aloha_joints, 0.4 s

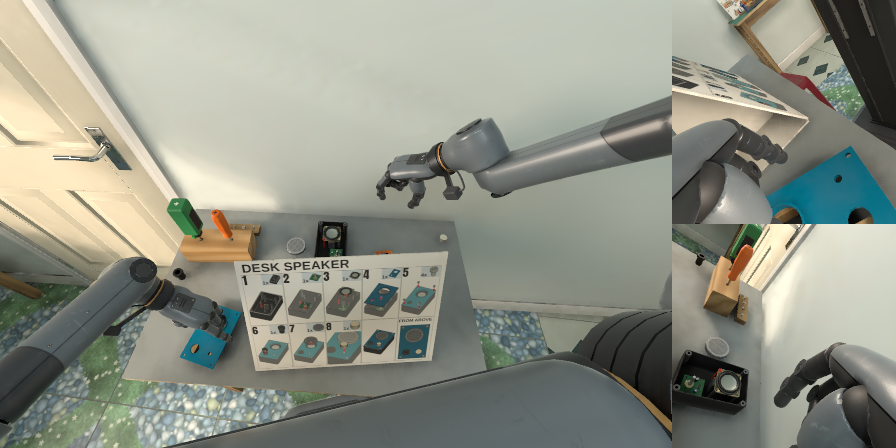R joints 105 81 -145 112 9 7 75, 529 -244 247, 5 -1 -100, 65 76 2, 33, tips 17 12 124, 27 80 125, 6 44 75, -13 40 66. L joints 7 53 -33 100 89 -75 -92, 378 247 52, -2 -2 -100, 38 92 -3, 70, tips 17 13 122, 29 -104 124, 6 -44 75, -13 -40 67. Torso joints 796. Base. Head -11 54. Camera 122 -14 760, 57 -12 -81, -20 -98 0
[0.127, 0.931, -0.580, 1.749, 1.548, -1.316, -1.599, 0.73, 0.017, 0.013, 0.122, 0.029, -0.104, 0.124, 0.006, -0.044, 0.075, -0.013, -0.040, 0.067, 1.832, 1.421, -2.536, 1.948, 0.157, 0.130, 1.317, 0.34, 0.017, 0.012, 0.124, 0.027, 0.080, 0.125, 0.006, 0.044, 0.075, -0.013, 0.040, 0.066, 0.796, 0.000, 0.000, 0.000, -0.200, 0.948]

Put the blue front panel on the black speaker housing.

[0.125, 0.929, -0.582, 1.745, 1.543, -1.311, -1.602, 0.73, 0.017, 0.013, 0.122, 0.029, -0.106, 0.124, 0.006, -0.044, 0.075, -0.013, -0.040, 0.067, 1.870, 1.689, -2.551, 1.885, -0.387, 0.349, 1.747, 0.34, 0.017, 0.013, 0.124, 0.026, 0.080, 0.125, 0.006, 0.044, 0.075, -0.013, 0.041, 0.067, 0.795, 0.000, 0.000, 0.000, -0.198, 0.947]
